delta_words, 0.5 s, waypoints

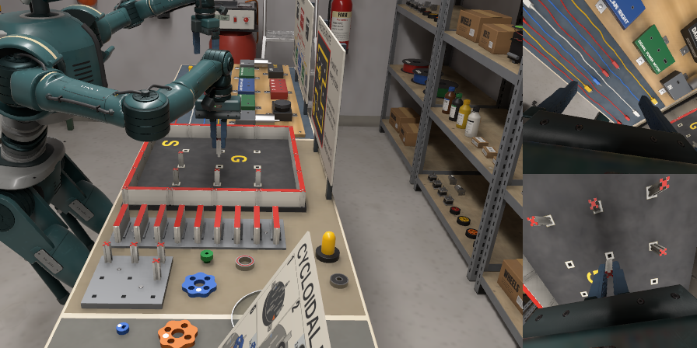R -96 517 1213, 0 100 0, -100 0 -1, 11. L -177 411 1724, 0 100 0, 59 0 -81, 110. Base. Camera 1448, 1 45 90, 100 -3 0

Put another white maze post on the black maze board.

R right 1 down 19 away 1 tipaway 0 close 11 L right 0 B500500500
